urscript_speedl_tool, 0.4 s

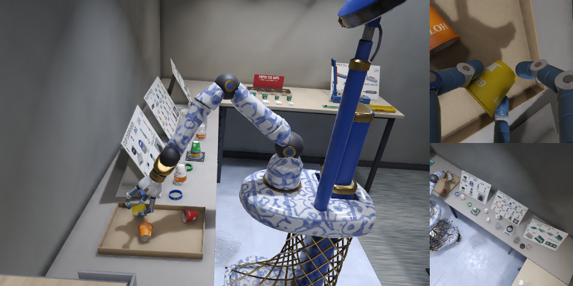R -245 805 963, -49 86 -14, -64 -25 72, 43, tips 0 -31 146, 23 13 146, -27 16 146. Base. Camera 877, 3 46 88, 100 -7 0

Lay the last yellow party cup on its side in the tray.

speedl(in_tool([-0.039, -0.013, 0.051, 0.00, 0.00, 0.01]), a=5)
rq_move(179)
set_thumb([0.000, -0.006, 0.002])
set_index([0.000, 0.000, 0.000])
set_middle([-0.006, 0.005, 0.002])
set_base([0.000, 0.000, 0.000])
